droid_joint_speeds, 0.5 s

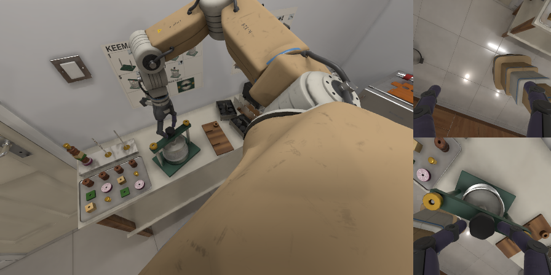R joints 111 36 -126 98 -64 13 -134, 408 -310 202, 0 0 -100, 24 -97 0, 47, tips 0 -32 146, 0 31 146. L joints -23 140 17 110 -57 36 -130, 346 418 345, 0 0 -100, 0 -100 0, 126, tips 0 75 146, 0 -74 147. Torso joints 648. Base. Head -56 52. Camera 58 -62 661, 34 -51 -79, -83 -56 0

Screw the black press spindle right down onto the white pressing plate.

[0.00, 0.00, 0.00, 0.00, 0.00, 0.00, 0.00, 0.74, 0.000, 0.016, 0.000, 0.000, -0.014, 0.000, 0.00, 0.00, 0.00, 0.00, 0.00, 0.00, 0.00, 0.00, 0.000, 0.000, 0.000, 0.000, 0.000, 0.000, 0.000, 0.000, 0.000, 0.000, 0.00, 0.00]
